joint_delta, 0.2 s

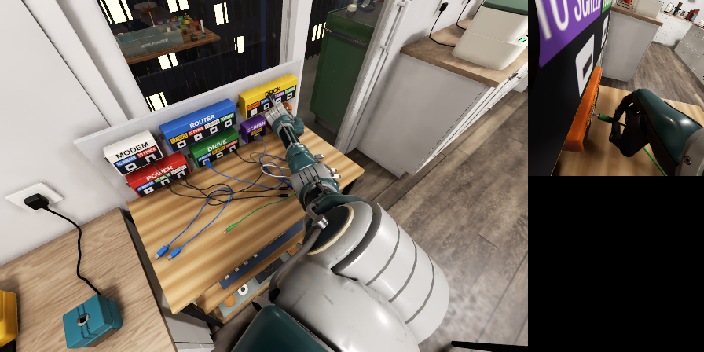R joints 27 39 19 49 -14 -68 96, 477 -716 37, 33 -17 -93, -47 -88 -1, 0, tips 16 37 106, 20 52 108, 6 45 63, -10 43 55, -22 42 50. Torso joints 758. Base. Head -52 52. Camera 100 -65 673, 38 -48 -79, -78 -62 0

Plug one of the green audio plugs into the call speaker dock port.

R511501495487496505501500t502508496i501493496m500500501r500499501l500500500 B500500500
